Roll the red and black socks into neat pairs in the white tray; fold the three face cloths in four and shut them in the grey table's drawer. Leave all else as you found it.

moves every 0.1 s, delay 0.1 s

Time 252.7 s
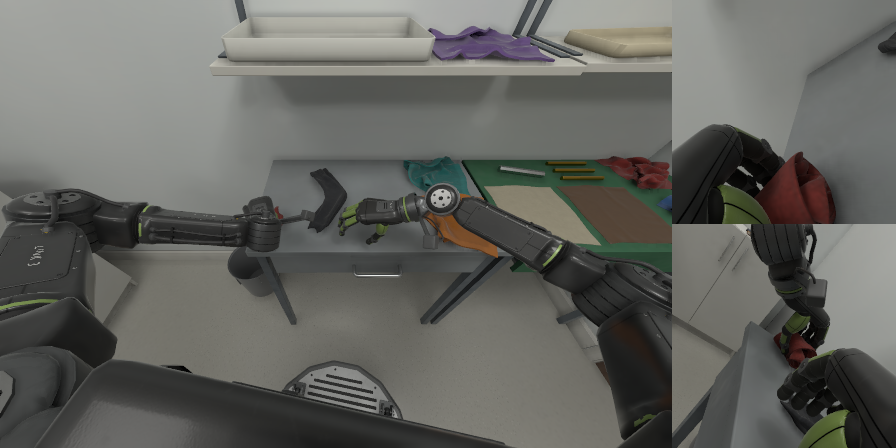C550 R515618338464593506408463516062t515508624i521585626m504585625r487586621l472588609e607579280 L453626359485593535535537414032t516474624i521428625m504428625r487430622l472428609e398566304 E510550

L501499499505500502500t500495499i500504499m500504499r500504500l500504500
L501499499t500495499i500504499m500504499r500504500l500504500
Li500504500m500504500l500504500
Li500503500r500502500
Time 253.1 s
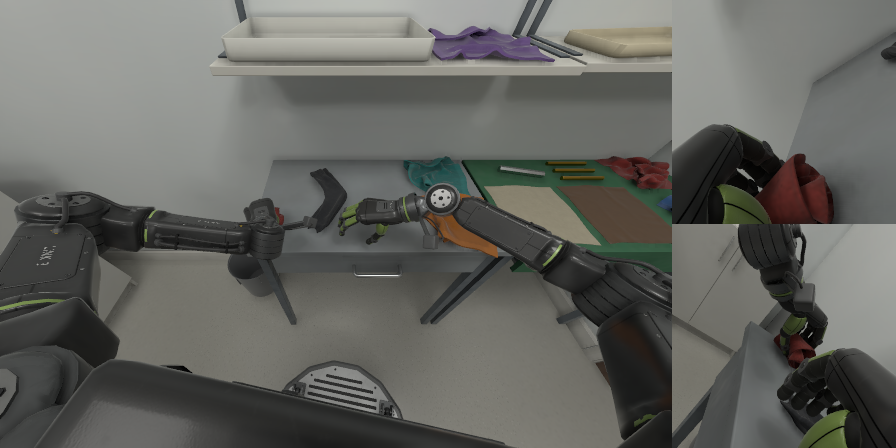C550 R515618338464593506408463516062t515508624i521585626m504585625r487586621l472588609e607579280 L453626359484591539534542416023t516470623i521432625m504432624r487435622l472433609e398567304 E510550

Lt500497499i500503500r500502500
Lt500497500m500502500r500502500l500502500
Lt500499500r500502500
Lt500500501i500501500r500502500
Lr500502500l500502500
hold
Lt500499500m500502500r500502500
Ll500501500
L500498499t499500500
L501495498500501500500
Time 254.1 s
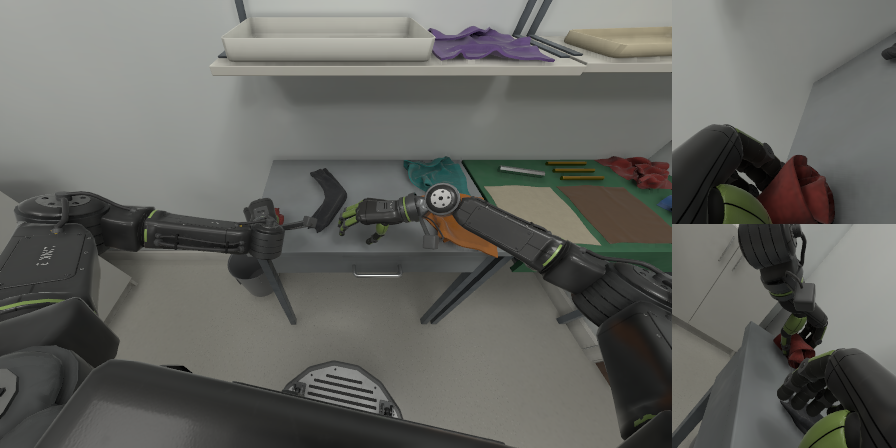C550 R515618338464593506408463516062t515508624i521585626m504585625r487586621l472588609e607579280 L453626359484591539534542416022t516471624i521434625m504435625r487439622l472438609e398566304 E510550

L502491497500503500500r500501500
L502488497501504500500e496492498
L502487497501504500500
L502486497500504500500l500501500
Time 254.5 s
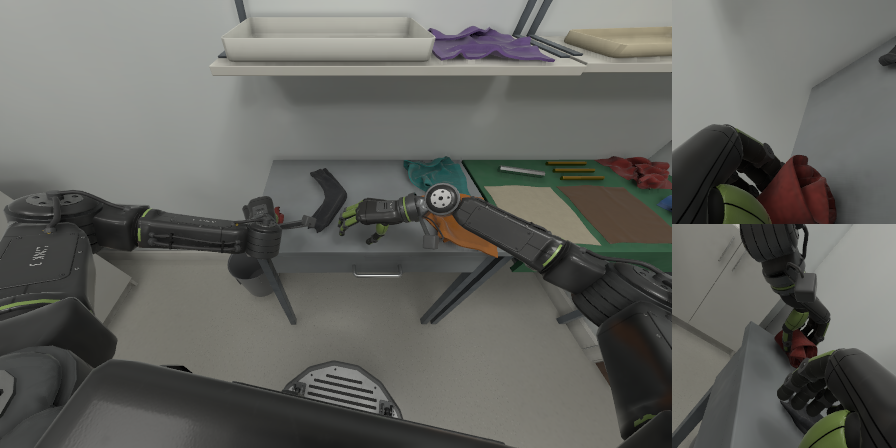C550 R515618338464593506408463516062t515508624i521585626m504585625r487586621l472588609e607579280 L453623358485590540531543415023t515472625i521434625m504435625r487440622l472438609e396564303 E510550

L503486497500504500500
L503486497500503500500
L502488497500503500500
L502489498500503500500
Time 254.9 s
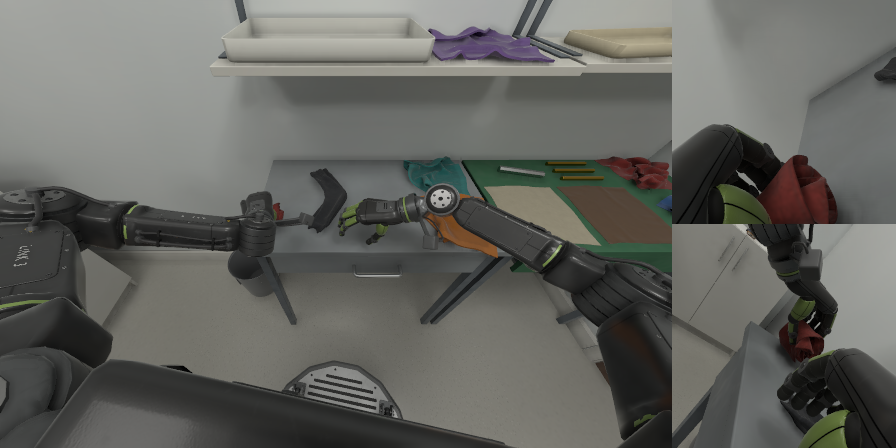C550 R515618338464593506408463516062t515508624i521585626m504585625r487586621l472588609e607579280 L454617357488590541526543413023t515472625i521434625m504436625r487440622l472439609e394562302 E510550

L502492498500502500500
L501496498500501500500
hold
hold
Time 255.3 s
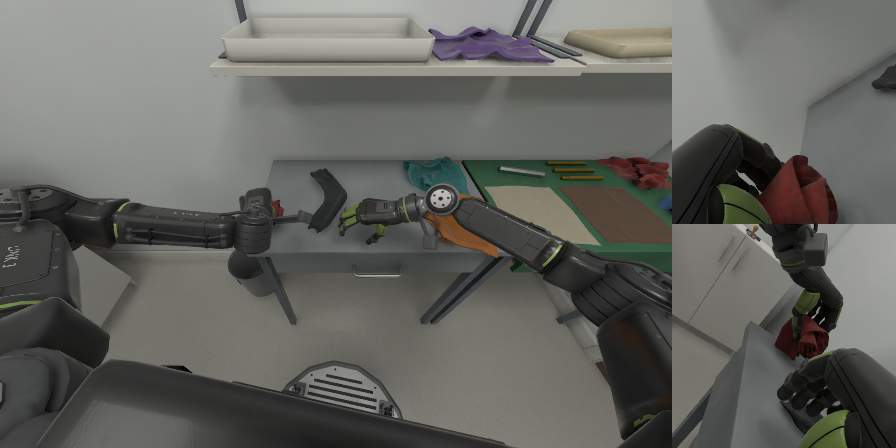C550 R515618338464593506408463516062t515508624i521585626m504585625r487586621l472588609e607579280 L455615357489591541524542413023t515472625i521434625m504436625r487440622l472439609e393561301 E510550

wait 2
L501486497500502500500
L503472496500503500500e493487496
L504466495501504500500e494484496
L504467495501504501500e494485496
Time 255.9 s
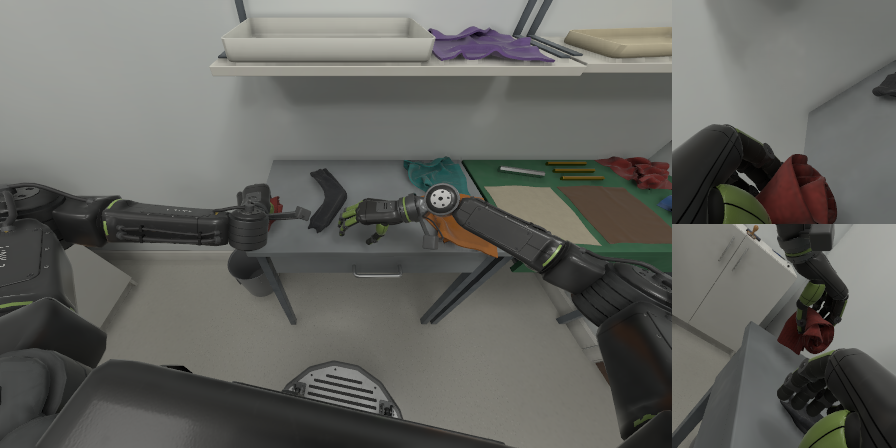C550 R515618338464593506408463516062t515508624i521585626m504585625r487586621l472588609e607579280 L456607356490591541521542412022t515472625i521434625m504436625r487440622l472439609e391556299 E510550

L504467496500504500500e494485495
L504468497500504500500
L504468497500504500500
L504468497500504500500
